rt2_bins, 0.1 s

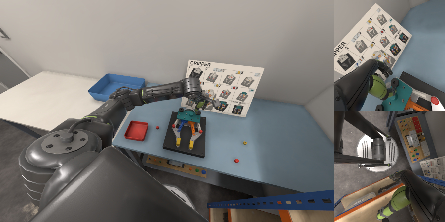R 1 -252 756, -43 -49 -76, 48 59 -65, 96, tips 15 -12 123, 21 106 124, 4 106 125, -13 107 122, -28 104 102. L 525 116 968, 1 -1 -100, -98 19 -1, 36, tips 15 -21 125, 24 -73 125, 6 -73 125, -10 -40 66, -21 -39 60. Base. Head 33 49. Camera 85 43 1425, 55 36 -76, 55 -84 0

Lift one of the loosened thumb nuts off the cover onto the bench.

0 128 128 128 128 128 128 0 128 128 128 128 128 128 128 128 128 128 128 128 128 128 128 128 128 127 128 128 128 158 128 128 128 128 128 128 128 128 128 128 128 128 128 128 128 128 128 128 128 128
